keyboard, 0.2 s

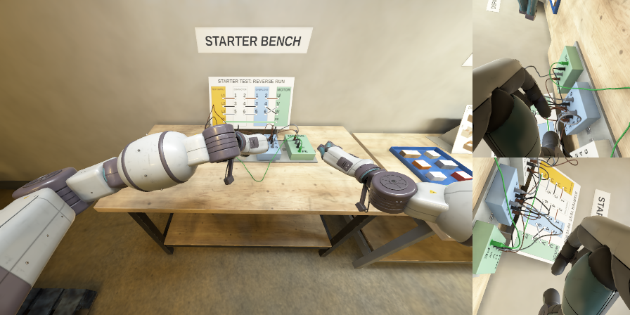R 399 404 478, 48 27 83, -84 -15 53, 12, tips 24 35 134, 26 81 135, 8 54 92. L 48 401 483, -14 68 72, -97 6 -25, 12, tips 24 -35 133, 26 -80 135, 9 -54 92. Base. Head 0 43. Camera 622, 0 68 73, 100 0 0

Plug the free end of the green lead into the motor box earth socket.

esc
